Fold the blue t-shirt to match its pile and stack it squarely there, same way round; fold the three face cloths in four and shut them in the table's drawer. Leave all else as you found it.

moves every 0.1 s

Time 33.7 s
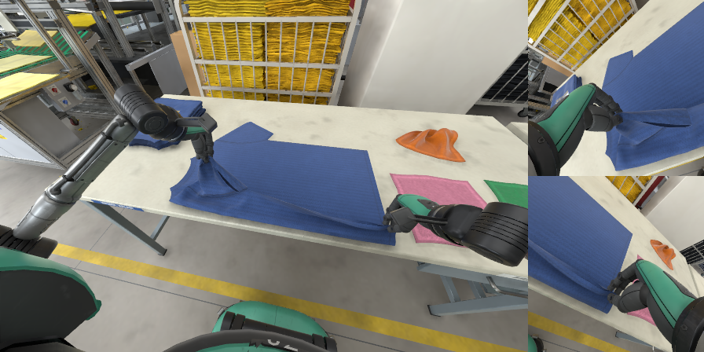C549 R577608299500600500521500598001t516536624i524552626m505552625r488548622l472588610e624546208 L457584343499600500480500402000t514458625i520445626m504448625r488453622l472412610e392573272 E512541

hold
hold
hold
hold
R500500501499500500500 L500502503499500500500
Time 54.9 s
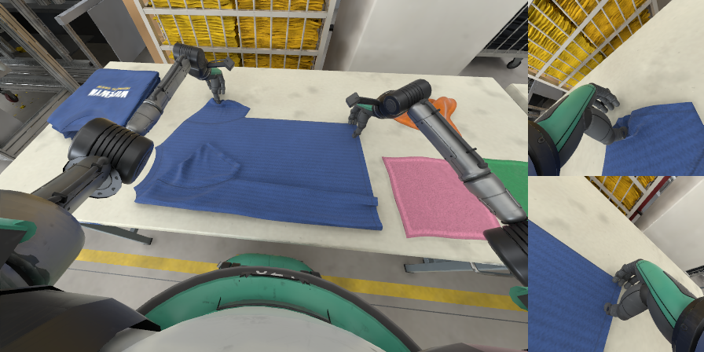C560 R575613360501600501510499599045t515517625i521577625m504577625r488577622l472579609e603573256 L455610407500600501489501401044t515483624i521423625m504423625r488423622l472421609e431564300 E506553

L501491502
L500490500
L500491496
L499493492
L500496490
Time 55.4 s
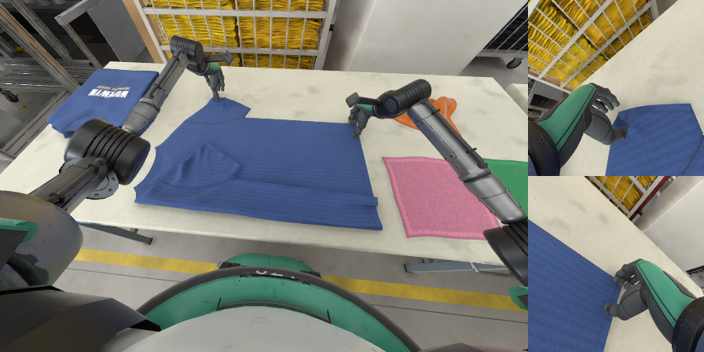C560 R575613360501600501510499599045t515517625i521577625m504577625r488577622l472579609e603573256 L455606405500600501489501401044t515483624i521423625m504423625r488423622l472421609e430564300 E506553

L500497491
L500498493
L500499496
L500500498
hold
hold
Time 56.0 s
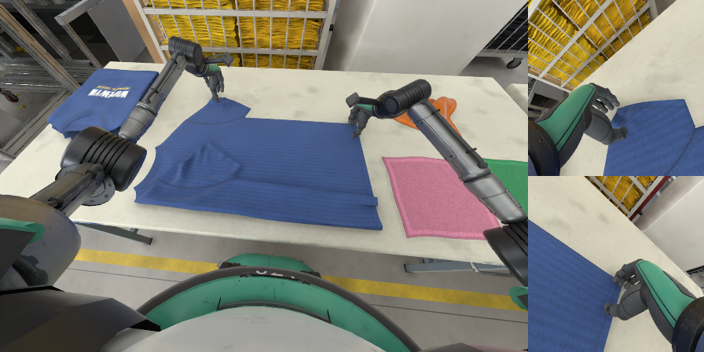C560 R575613360501600501510499599045t515517625i521577625m504577625r488577622l472579609e603573256 L455606403500600501489501401044t515483624i521423625m504423625r488423622l472421609e427566297 E506553

hold
L499500500
L499502499
R500500500 L499505499
R500501500500500501500 L498507499
L498508498
L498508498
